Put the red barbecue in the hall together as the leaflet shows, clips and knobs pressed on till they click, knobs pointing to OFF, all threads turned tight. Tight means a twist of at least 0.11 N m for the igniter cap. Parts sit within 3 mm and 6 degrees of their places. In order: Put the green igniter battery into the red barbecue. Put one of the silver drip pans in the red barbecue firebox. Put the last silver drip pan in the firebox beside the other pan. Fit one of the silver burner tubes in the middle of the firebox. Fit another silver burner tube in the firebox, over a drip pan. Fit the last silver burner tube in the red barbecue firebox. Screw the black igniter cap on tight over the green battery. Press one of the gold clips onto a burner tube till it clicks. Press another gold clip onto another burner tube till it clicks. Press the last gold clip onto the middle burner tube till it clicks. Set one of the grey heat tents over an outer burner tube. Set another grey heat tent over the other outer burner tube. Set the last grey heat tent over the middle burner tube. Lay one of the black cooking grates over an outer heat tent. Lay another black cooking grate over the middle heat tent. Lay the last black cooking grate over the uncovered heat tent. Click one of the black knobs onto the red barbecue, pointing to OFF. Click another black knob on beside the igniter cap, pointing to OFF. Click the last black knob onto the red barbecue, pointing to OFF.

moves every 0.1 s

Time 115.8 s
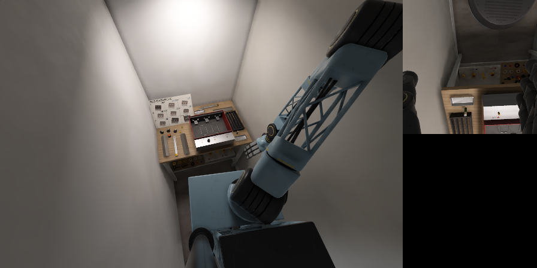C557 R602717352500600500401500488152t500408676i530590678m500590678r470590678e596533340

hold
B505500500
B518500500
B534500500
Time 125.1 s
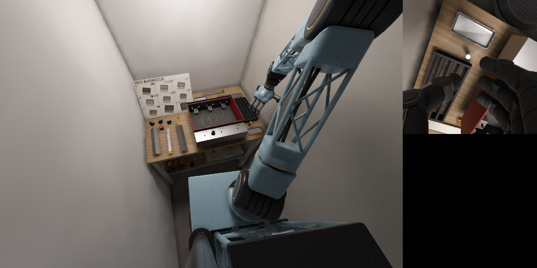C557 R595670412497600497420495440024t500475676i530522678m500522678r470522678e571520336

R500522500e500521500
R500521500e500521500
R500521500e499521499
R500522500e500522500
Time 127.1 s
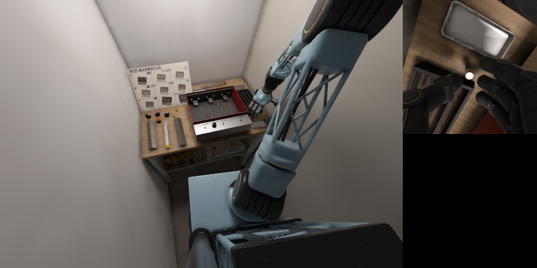C558 R595678412496600497421495439021t500477676i530521678m500521678r470521678e573523340

R500515500
R500510500
R500505500
hold
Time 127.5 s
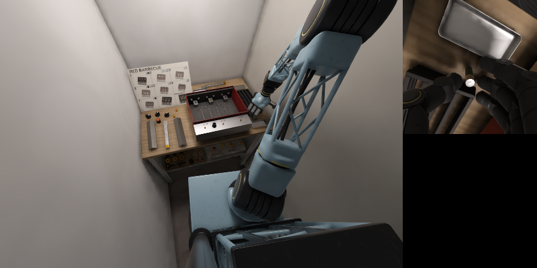C558 R595683412496600497421495439021t500477676i530521678m500521678r470521678e574526343

hold
Rt500502500i500498500m500498500r500498500
Rt500505500i500495500m500495500r500495500
Rt500505500i500495500m500495500r500495500
Rt500505500i500495500m500495500r500495500
Rt500505500i500495500m500495500r500495500
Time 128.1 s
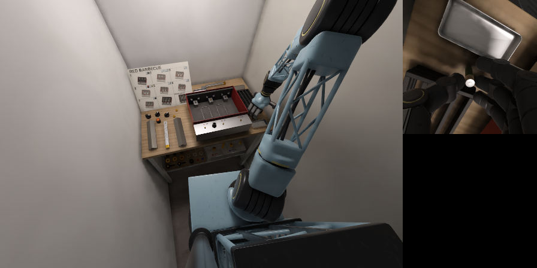C558 R595683412496600498421495439012t500481676i530517678m500517678r470517678e574526343

Rt500503498i500498499m500498499r500498499
R500501500t500508496i500497498m500496498r500497498
R500501500t500512495i500496498m500493497r500495498
R500499500m500492497
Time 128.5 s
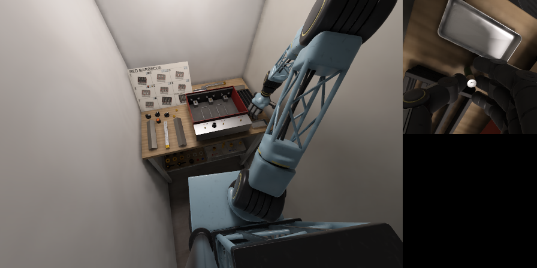C557 R595683412496600498421495439009t500485674i530512677m500517678r470514677e575526343

R500491500i500497499m500490496
R500480500m500488496r500495499
R500465500i500498499r500495498
R500453500t500504499i500500501m500489497r500499500e487480475
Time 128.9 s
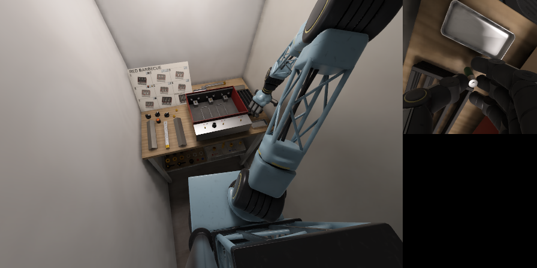C558 R595675412496600498421495439009t500486674i530510676m500518679r470510676e573522338

R498444499t500503499i500501501m500490497r500501500e484477471
R493441497t500504499
R481446491t500507498i500499500m500489497r500500499
R467455484500501500500t500508497m500489496r500499500
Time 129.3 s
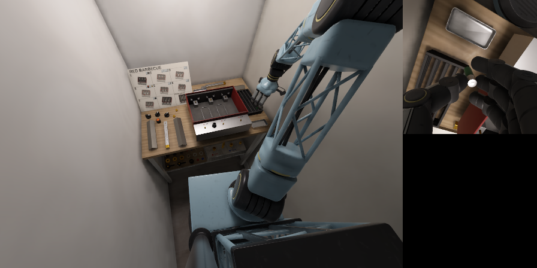C557 R591652410496600498421496439009t500485675i530510676m500517679r470510676e566512325

R454469478t500510496i500498499m500488496r500498500
R447481475499501500500t500509496
R445492473i500498499m500487495
R444497473499501501500t500508497i500499500
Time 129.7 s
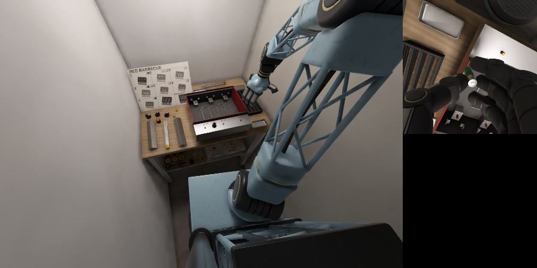C558 R571643401496600498420496440008t500486675i530508676m500518679r470508676e556505311

R443499472500502501500
R444499472
R444500472499501500500t500507497
R444500473499501500500i500501500m500488495
